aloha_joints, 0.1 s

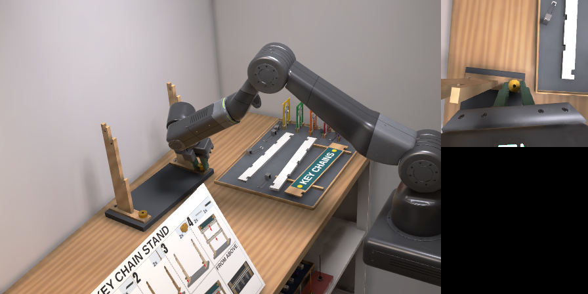R joints -10 67 54 -25 62 105, 747 -28 47, 4 -37 -93, -99 -12 0, 23. Torso joints 489. Base. Camera -243 1352 1107, 47 -72 -51, -86 -51 -8
[-0.166, 1.173, 0.940, -0.431, 1.085, 1.832, 0.21, 0.489, 0.000, 0.000, 0.000]

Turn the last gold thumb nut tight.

[-0.165, 1.193, 0.897, -0.423, 1.146, 1.906, 0.30, 0.489, 0.000, 0.000, 0.000]
